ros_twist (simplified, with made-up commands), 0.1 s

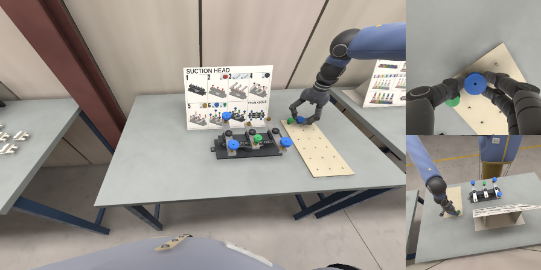R 786 -410 41, 0 -1 -100, -44 -90 1, 27, tips 0 -25 175, 15 26 177, -15 25 178. Base. Camera 133 5 579, 65 11 -76, 16 -99 -1

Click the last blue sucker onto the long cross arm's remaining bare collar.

twist: {linear: {x: 0.000, y: 0.000, z: 0.000}, angular: {x: 0.00, y: 0.00, z: 0.00}}
gripper: {position: 0.009}
thumb: {thumb_x: 0.000, thumb_y: 0.000, thumb_z: 0.000}
index: {index_x: 0.000, index_y: 0.000, index_z: 0.000}
middle: {middle_x: 0.000, middle_y: 0.000, middle_z: 0.000}
cmd_vel: {linear: {x: 0.000, y: 0.000}, angular: {z: 0.00}}
